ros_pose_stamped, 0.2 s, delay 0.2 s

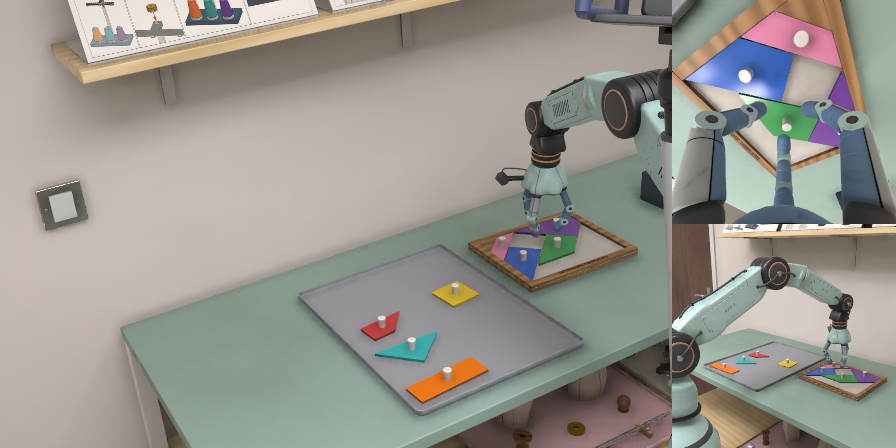R 612 -148 77, 5 0 -100, 45 -90 2, 46, tips 0 -31 146, 27 15 147, -27 15 147. Base. Camera -688 1005 965, 80 -40 -45, -49 -87 -9
pose: {position: {x: 0.6122, y: -0.1482, z: 0.0768}, orientation: {x: 0.973, y: 0.229, z: 0.023, w: 0.003}}
gripper: {position: 0.0461}
thumb: {thumb_x: 0.0000, thumb_y: -0.0310, thumb_z: 0.1463}
index: {index_x: 0.0267, index_y: 0.0154, index_z: 0.1466}
middle: {middle_x: -0.0272, middle_y: 0.0154, middle_z: 0.1470}
base: {forward: 0.0000, left: 0.0000, turn_left: 0.000}

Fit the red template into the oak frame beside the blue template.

pose: {position: {x: 0.6284, y: -0.0522, z: 0.0838}, orientation: {x: 0.869, y: 0.480, z: 0.109, w: 0.047}}
gripper: {position: 0.0464}
thumb: {thumb_x: 0.0000, thumb_y: -0.0315, thumb_z: 0.1461}
index: {index_x: 0.0263, index_y: 0.0149, index_z: 0.1459}
middle: {middle_x: -0.0268, middle_y: 0.0153, middle_z: 0.1471}
